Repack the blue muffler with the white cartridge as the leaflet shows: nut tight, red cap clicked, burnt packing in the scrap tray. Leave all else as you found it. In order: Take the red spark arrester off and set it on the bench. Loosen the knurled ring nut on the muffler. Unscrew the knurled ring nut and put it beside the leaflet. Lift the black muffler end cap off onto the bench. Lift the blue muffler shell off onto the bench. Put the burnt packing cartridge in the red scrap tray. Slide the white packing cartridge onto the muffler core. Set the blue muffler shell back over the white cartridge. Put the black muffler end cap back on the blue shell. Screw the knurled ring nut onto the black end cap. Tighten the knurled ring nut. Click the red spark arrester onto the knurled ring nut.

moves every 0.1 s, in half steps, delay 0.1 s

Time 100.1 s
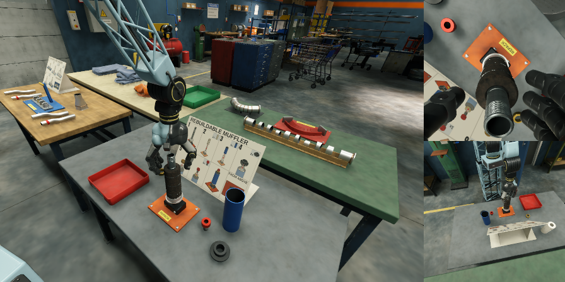C533 R470617388500600500400500498077t500449676i530549678m500549678r470549678e433455328

R500528497t500502500i500498500m500498500r500498500
R500518497t500505500i500495500m500495500r500495500
R500508500t500509500i500491500m500492500r500491500
Rt500511500i500489500m500489500r500489500
Rt500512500i500488500m500488500r500488500
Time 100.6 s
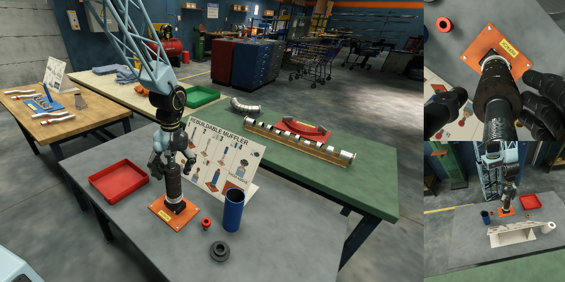C533 R470622388500600500400500498066t500454676i530543678m500544678r470543678e435458331

Rt500512500i500488500m500500499r500488500
Rt500512500i500488500m500501500r500488500
Rt500502499i500500499m500497499r500500499
Rt500504498i500500499m500490499r500500499
Rt500509497i500499498m500485498r500497498
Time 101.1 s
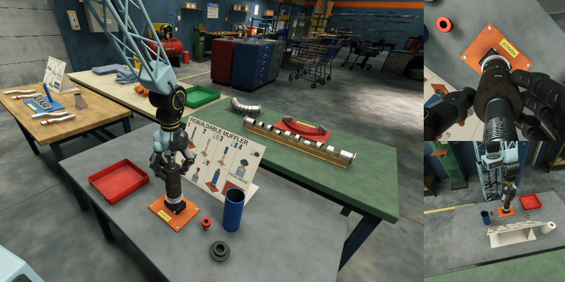C533 R470622388500600500400500498055t500464676i530530678m500543678r470531678e435458331

Rt500512497i500496499m500487498
R500496500t500513497i500495499m500486498r500495499
R500480500t500513497m500485498
R500462500t500514497i500497500r500495500
R498444499m500484498e472474471
R500434500m500484497r500496499e467472467
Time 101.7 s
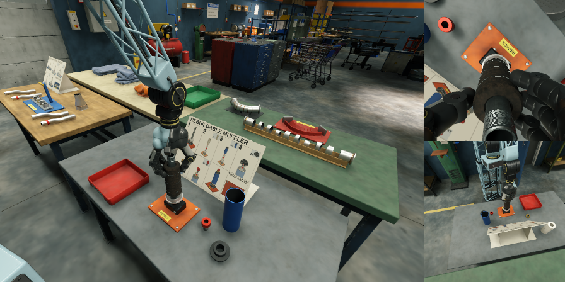C533 R470618388500600500400500498053t500465675i530528677m500542679r470529677e434456329

R500432500
R500432500
R500432500
R502432501
R502432501
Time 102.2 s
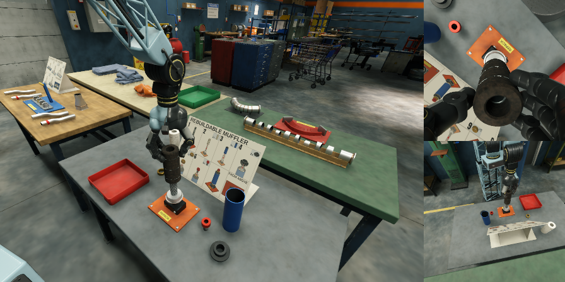C533 R470600388500600500400500498053t500465676i530527677m500541679r470529677e425449319

R500432500
R500432500
R500432500
R500434500
R502432501
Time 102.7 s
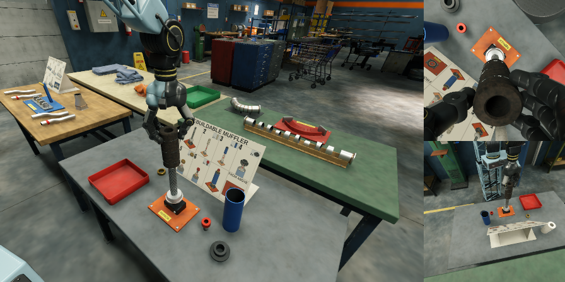C533 R470581388500600500400500498053t500465676i530527677m500541679r470528677e418444310

R496436502
R487442507
R460464520
R433488532
R414514540
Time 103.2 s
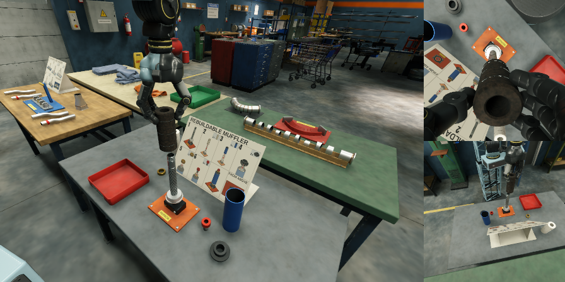C533 R466566390500600501400500498053t500465676i530527677m500541679r470528677e412441303

R410532542
R410546542
R411552540
R412554539
R415558538
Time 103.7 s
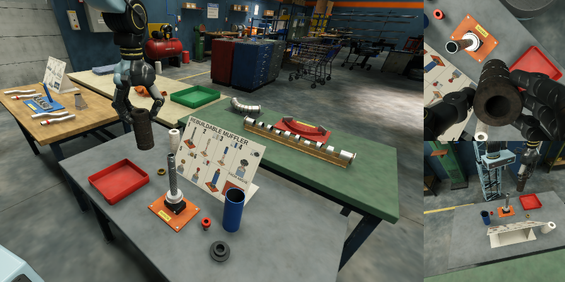C533 R442575401500600500400500498053t500465676i530527677m500541679r470528677e410442310

R418562538
R421566538
R422568536
R424570533
R428576531
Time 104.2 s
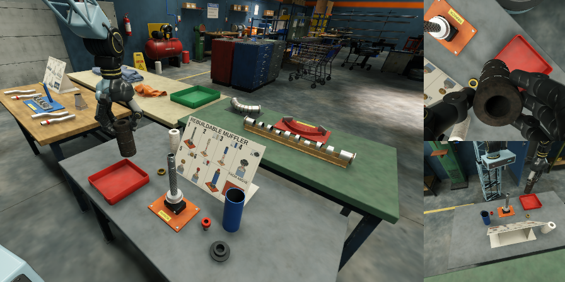C533 R420592411500600500400500498053t500465676i530527677m500541679r470528677e409447325

R433580532e481534571
R438584528
R443586525
R457584520
R471578515
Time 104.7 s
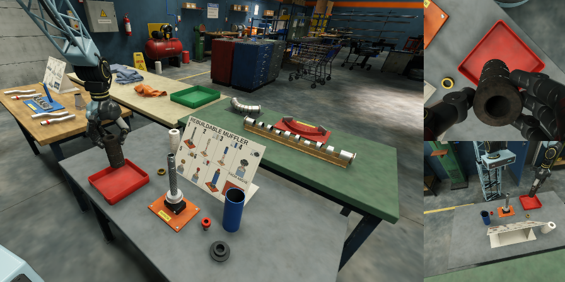C533 R402615419500600500400500498053t500465676i530527677m500541679r470528677e405458345

R484560508
R494538501i500497499r500496499
R500516500
hold
hold
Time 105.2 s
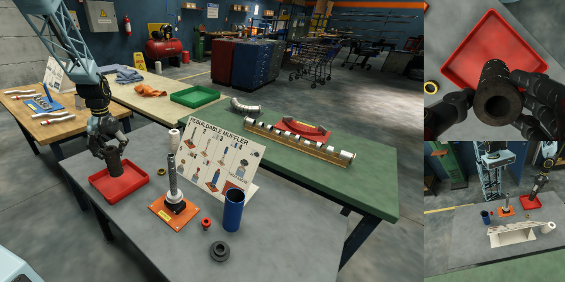C533 R397629422500600500400500498053t500465676i530527677m500541679r470528677e403465355

hold
hold
R500516500
R500534500
R500546500
R501548498
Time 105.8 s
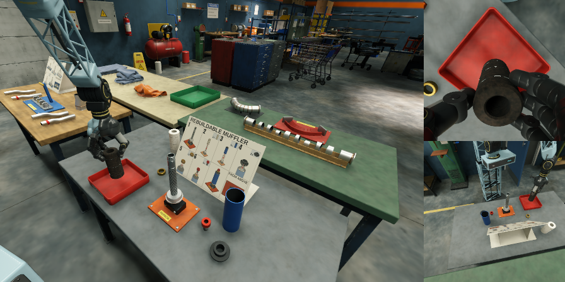C533 R397632422500600500400500498053t500465676i530527677m500541679r470528677e403467357

R501542498
R501530498
R500518500
R498510499t500510497m500488498r500497499
R500506500t500503500i500499500m500496500r500499500
